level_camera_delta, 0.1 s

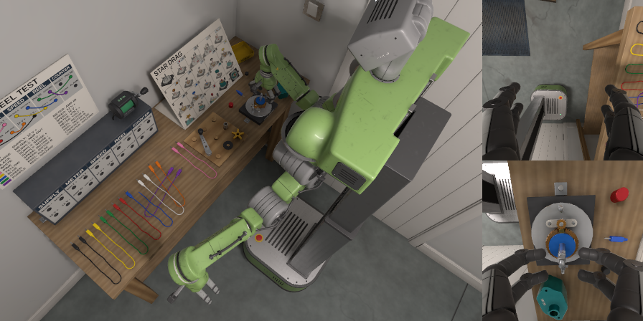R 157 1238 992, 0 100 0, -79 0 62, 44, tips 18 -30 131, 18 30 130, -18 30 130, -18 -30 130. L -95 1119 166, 0 100 1, -79 -1 62, 126, tips 18 74 147, 18 -74 147, -18 -74 147, -18 74 147. Base. Camera 1309, 4 88 47, 100 -4 0

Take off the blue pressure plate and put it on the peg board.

R500516499501500500501t500499500i500500500m500500500r500500500 L500500500 B500500500
